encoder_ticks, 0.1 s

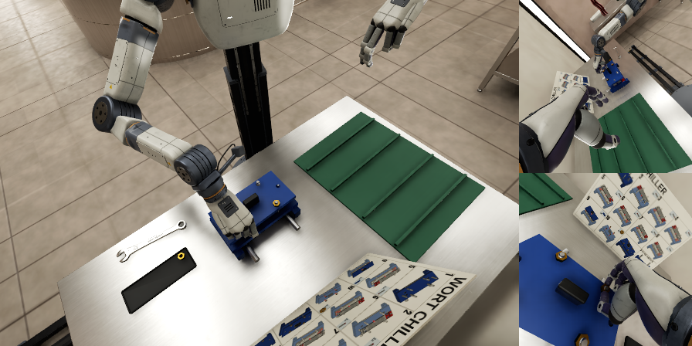R joints 35 39 -45 95 41 -60 16, 588 -189 85, -1 1 -100, 91 41 0, 4, tips 17 33 106, 18 60 108, 6 44 66, -10 40 59, -21 40 54. L joints 107 83 -95 129 114 -64 -25, 388 242 348, 0 0 -100, -37 93 0, 70, tips 15 -5 125, 24 -89 125, 6 -89 125, -10 -40 66, -22 -40 59. Torso joints 839. Base. Camera 898 -171 745, -57 9 -82, 29 95 -10
2442,2492,1534,3133,2519,1370,2229,4,17,33,106,18,60,108,6,44,66,-10,40,59,-21,40,54,3260,2992,971,3510,3341,1324,1767,70,15,-5,125,24,-89,125,6,-89,125,-10,-40,66,-22,-40,59,839,0,0,2048

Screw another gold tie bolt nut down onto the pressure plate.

2410,2449,1560,3165,2345,1282,2446,0,19,38,104,19,53,104,6,44,64,-10,41,58,-21,41,52,3259,2990,970,3510,3339,1325,1767,70,15,-5,125,24,-90,125,6,-90,125,-10,-40,66,-22,-40,59,839,0,0,2048
